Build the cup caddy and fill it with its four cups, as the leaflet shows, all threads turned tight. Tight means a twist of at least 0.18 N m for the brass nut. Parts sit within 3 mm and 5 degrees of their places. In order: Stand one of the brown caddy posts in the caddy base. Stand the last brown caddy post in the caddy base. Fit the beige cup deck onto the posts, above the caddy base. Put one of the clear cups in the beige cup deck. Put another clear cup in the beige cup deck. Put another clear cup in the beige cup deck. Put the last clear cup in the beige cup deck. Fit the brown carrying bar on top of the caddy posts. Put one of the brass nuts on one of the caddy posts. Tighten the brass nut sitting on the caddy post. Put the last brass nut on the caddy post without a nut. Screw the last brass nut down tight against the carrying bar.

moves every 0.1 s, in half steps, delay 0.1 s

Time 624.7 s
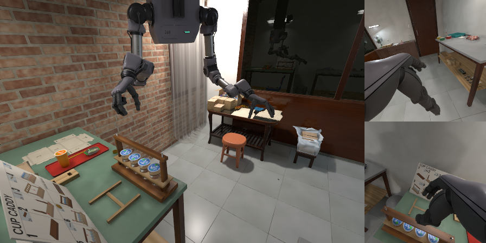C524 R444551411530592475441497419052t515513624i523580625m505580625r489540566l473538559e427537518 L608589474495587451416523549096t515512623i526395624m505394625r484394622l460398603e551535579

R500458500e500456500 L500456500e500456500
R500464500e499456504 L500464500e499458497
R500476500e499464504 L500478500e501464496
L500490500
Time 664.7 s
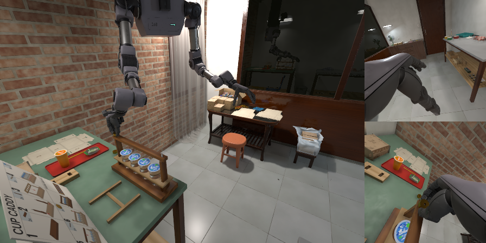C524 R413589434498600501427498568021t515529624i522565625m505566626r488543556l472540551e424515492 L593579504500587451411523540096t515512623i526395624m505394625r484394622l460398603e524524602

R500500500500484500500t500506499i500497499m500496499
R502500501500462500500t500499500i500501500m500500499
R503502499501442498500m500501500
R502502501503418499500i500501500m500501500
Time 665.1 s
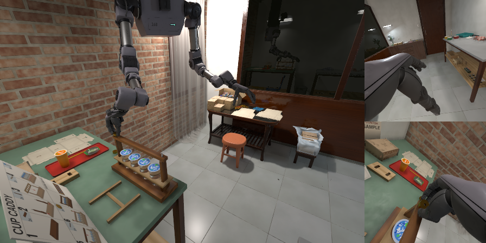C524 R413589434498600501416498554024t515527624i522565625m505567625r488543556l472540551e424517495 L593579504500587451411523540096t515512623i526395624m505394625r484394622l460398603e524524602

R503502499503402499500t500499500i500501500m500501500
R503502502502392501500t500498500i500502500m500502500
R503500502501388498500t500497500i500503500m500503500
R502500501501390498500t500498500m500502500
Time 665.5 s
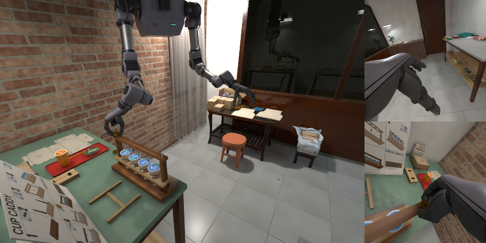C524 R414590434498600502401498487028t516525624i522567625m505569626r488543556l472540551e421523511 L593579504500587451411523540096t515512623i526395624m505394625r484394622l460398603e524524602

R502500501501392498500i500502500m500501500r500499501l500500501
R502500501501390498500r500498504l500499504
R501500503499388497500t499500500i500501500r500497506l501498505
R501498503501390496500r500498506l501498506
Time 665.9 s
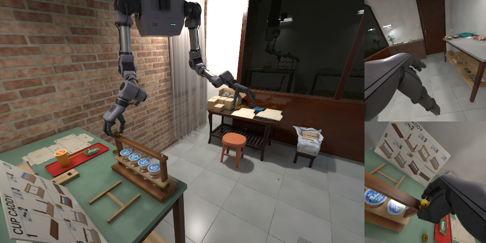C524 R414590434497600502446500416031t516524624i523570625m505571626r488541560l473539554e406526531 L593579504500587451411523540096t515512623i526395624m505394625r484394622l460398603e524524602

R501498503502390497500r500499505
R499498502502390497500t500499500r500500504l500500503
R499500502501392496500
R499500502501390496500l500500501
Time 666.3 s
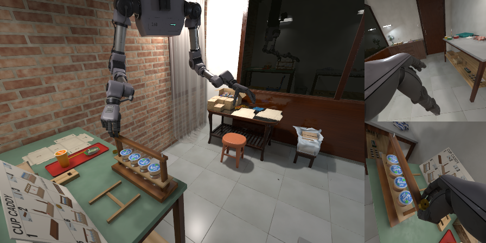C524 R414590435497600502512502401032t515524624i523570625m505571626r489540565l473538559e392523534 L593579504500587451411523540096t515512623i526395624m505394625r484394622l460398603e524524602

R499498502502390497500
R497498501504392498500
R498496499505390496500
R498496499505388496500
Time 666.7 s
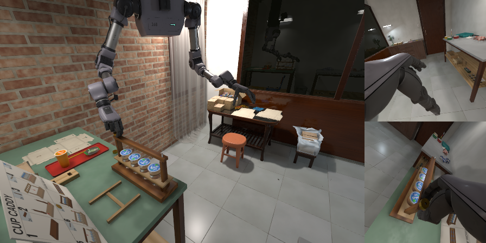C524 R413590435496600501584504446032t515523624i523570625m505570626r489540566l473538559e375514520 L592579504500587451411523540096t515512623i526395624m505394625r484394622l460398603e524524602

R498496499505390496500
R498498499505388496500
R499496497505394496500
R501496498507406497500
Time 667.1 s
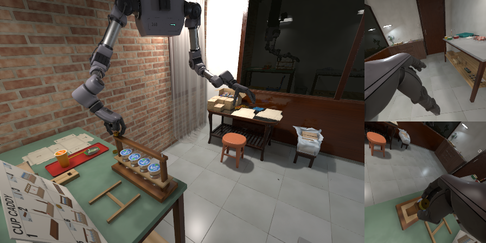C524 R413590435497600500599503511032t515523624i523570625m505571626r489540566l473538559e379513506 L592579504500587451411523540096t515512623i526395624m505394625r484394622l460398603e524524602

R501496498506424499500
R500498500503458499500
R499498502503484499500
R499500502
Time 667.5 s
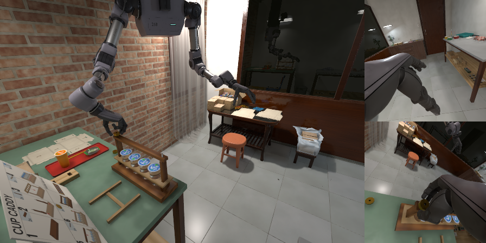C524 R413589435498600500585502552032t515523624i523570625m505571626r489540566l473538559e391512494 L593579504500587451411523540096t515512623i526395624m505394625r484394622l460398603e524524602

hold
hold
Rt500501500i500499500m500497499
Rt500504500i500495500m500494499
Rt500508500i499492500
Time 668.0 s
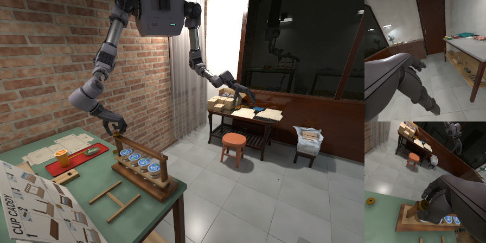C524 R413589435498600501585501553031t515524624i522569625m505569625r489540566l473538559e392512493 L593579504500587451411523540096t515512623i526395624m505394625r484394622l460398603e524524602

Rt500509500i500495500m500501500
Rt500498500i500495500m500502500
Rt501503499i500498499m500496499
Rt501510497i499493498m500492498r500500498l500500498
